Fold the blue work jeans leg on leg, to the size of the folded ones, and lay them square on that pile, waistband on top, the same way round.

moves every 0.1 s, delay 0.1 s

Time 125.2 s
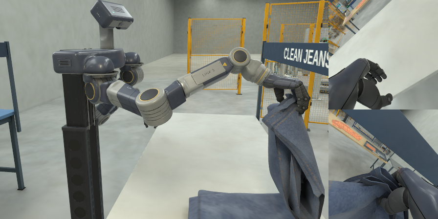C514 R605549451537592487586461469010t515535624i523559627m506559627r487555621l473551609e494543447 L481629665500600500401500516037t515479624i521427626m504427626r488427622l472425609e410597615

R521498491e514494515
R520498491499501497500e513495514
R511497495
hold
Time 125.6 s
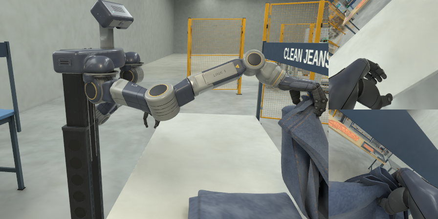C514 R615550447539591485585458468010t515535624i523559627m506559627r487555621l473551609e499541452 L481629665500600500401500516037t515479624i521427626m504427626r488427622l472425609e410597615

R498495501500501499500
hold
hold
hold
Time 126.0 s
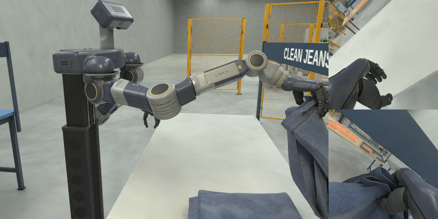C514 R615549446539591485585458467010t515535624i523559627m506559627r487555621l473551609e499541452 L481629665500600500401500516037t515479624i521427626m504427626r488427622l472425609e410597615

hold
hold
R497496502500500499500
hold
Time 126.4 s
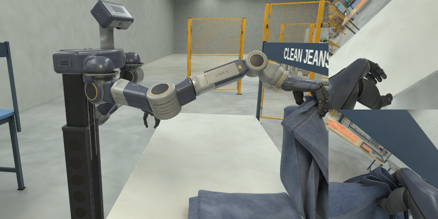C514 R615549447539591485585458467010t515535624i523559627m506559627r487555621l473551609e499541452 L481629665500600500401500516037t515479624i521427626m504427626r488427622l472425609e410597615

hold
hold
hold
hold
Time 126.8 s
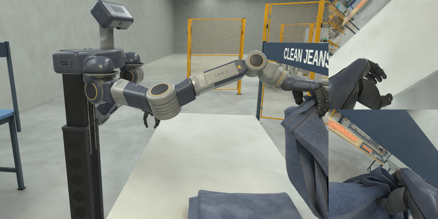C514 R615549447540591485584458467010t515535624i523559627m506559627r487555621l473551609e498541452 L481629665500600500401500516037t515479624i521427626m504427626r488427622l472425609e410597615

L500501499
L504502495498500499500
L508504489495500498500
L513506484494501497500
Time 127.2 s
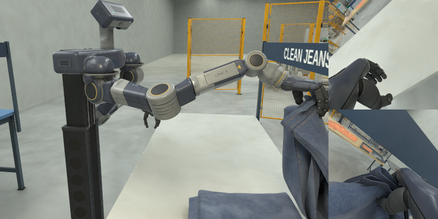C514 R615549447540591485584458467010t515535624i523559627m506559627r487555621l473551609e498541452 L483630664501600498401501516037t515479624i521427626m504427626r488427622l472425609e411598614

L518507479492501496500
L523507474490501496500
L527506469489502495500
L531504464488503494500e518512490
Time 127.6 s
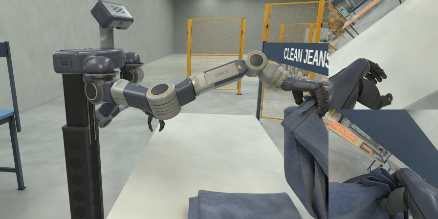C514 R615549447540591485584458467010t515535624i523559627m506559627r487555621l473551609e499541452 L492633652506599485402509517037t515479624i521427626m504427626r488427622l472425609e416602611

L535501460486504494500e522513489
L539496456485504493500e524513490
L543491453485505492500e526514490
L545485450485506492500e529514490
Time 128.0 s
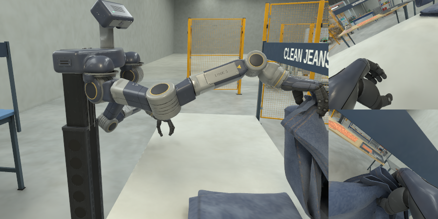C514 R615549447540591485584458467010t515535624i523559627m506559627r487555621l473551609e498541452 L509633633514592463404522520037t515479624i521427626m504427626r488427622l472425609e426608607

L546478448485508491500e532513491
L545470447485509491500e535512492
L543463446486510491500e538511493
L541456447487511490500e540509494
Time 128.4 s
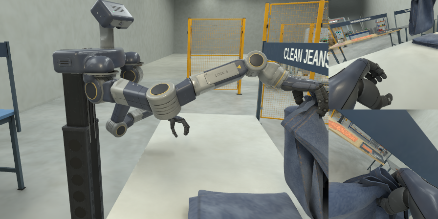C514 R615549447540591485584458467010t515535624i523559627m506559627r487555621l473551609e498541452 L530621608518579442411539525037t515479624i521427626m504427626r488427622l472425609e441613603

L537451448488512490500e543507496
L531446449491513490500
L524443451493514490500
L517442452495515491500e546498504
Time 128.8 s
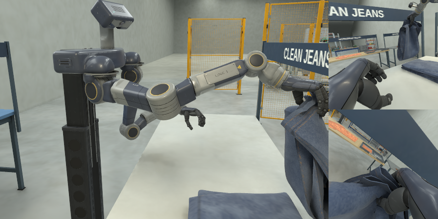C514 R615549447540591485584458467010t515535624i523559627m506559627r487555621l473551609e498541452 L546598583516566427424555534037t515479624i521427626m504427626r488427622l472425609e461615601

L510444454498515491500e545495509
L503447458501515492500e545492511
L497451460503515492500e545489512
L492457463505513493500e544486514
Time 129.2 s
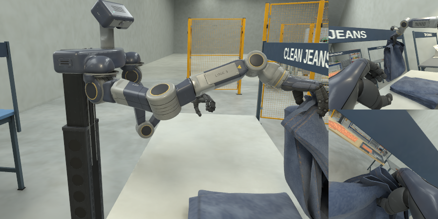C514 R615549447540591485584458467010t515535624i523559627m506559627r487555621l473551609e498541452 L549574563505564424442564550037t515479624i521427626m504427626r488427622l472425609e481611606

L488464467508512494500e541483516
L485472470510511494500e539479517
L483480473512510495500e536477519
L483488478514509496500e534475520
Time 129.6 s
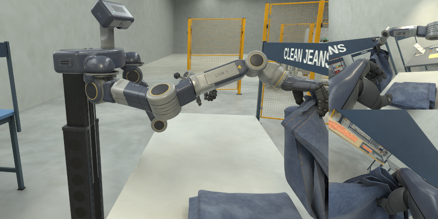C514 R615549447540591485584458467010t515535624i523559627m506559627r487555621l473551609e498541452 L544560548498575433458560568037t515479624i521427626m504427626r488427622l472425609e499602613

L484495482515507497500e530473520
L485501486515505498500e526472520
L486506490515503498500e523472520
L488510494516502498500e520472520
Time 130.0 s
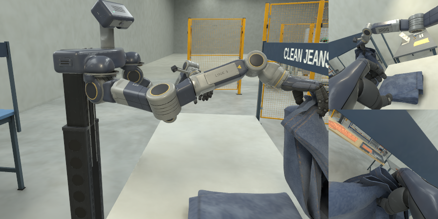C514 R615549447540591485584458467010t515535624i523559627m506559627r487555621l473551609e498541452 L537560541496588453468543584037t515479624i521427626m504427626r488427622l472425609e511590622

L491512498516501498500e517471518
L493514502515500499500e514473517
L494515505514499499500e511475516
L496515506513498499500e509477514
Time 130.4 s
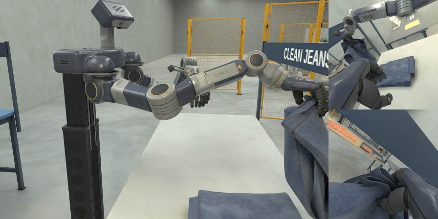C514 R615549447540591485584458467010t515535624i523559627m506559627r487555621l473551609e498541452 L534567541498597476470522593037t515479624i521427626m504427626r488427622l472425609e518578630

L497514507511498499500e506480512
L498512508510498500500e505481510
L499510508509498500500e505482508
L499508507507498499500e503487507
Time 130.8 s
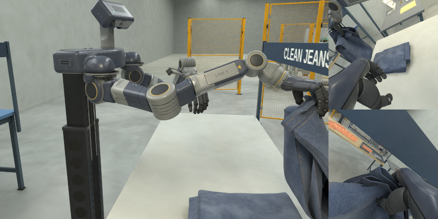C514 R615549447540591485584458467010t515535624i523559627m506559627r487555621l473551609e498541452 L534573544499600493467506594037t515479624i521427626m504427626r488427622l472425609e520569635

L499506506505498499500e502491505
L499504505503499500500e501494503
hold
hold
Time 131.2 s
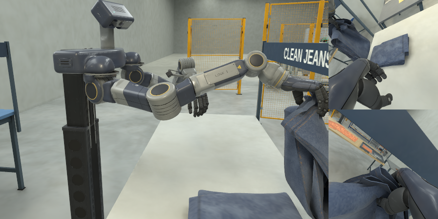C514 R615549447540591485584458467010t515535624i523559627m506559627r487555621l473551609e498541452 L534576546500600500465500594037t515479624i521427626m504427626r488427622l472425609e521566637

hold
hold
hold
L498499502
